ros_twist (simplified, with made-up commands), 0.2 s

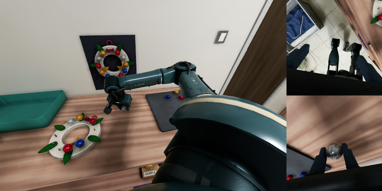R 456 -340 104, 18 -34 -93, 88 48 0, 35. L 362 206 346, 0 0 -100, 0 -100 0, 110. Base. Head -50 35. Camera 86 -68 504, 53 -63 -57, -77 -64 0

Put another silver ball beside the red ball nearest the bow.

right_twist: {linear: {x: 0.079, y: 0.227, z: 0.000}, angular: {x: -0.03, y: 0.01, z: 0.18}}
right_gripper: {position: 0.027}
left_twist: {linear: {x: 0.000, y: 0.000, z: 0.000}, angular: {x: 0.00, y: 0.00, z: 0.00}}
left_gripper: {position: 0.110}
cmd_vel: {linear: {x: 0.000, y: 0.000}, angular: {z: 0.00}}
head: {pan: 0.00, tilt: 0.00}
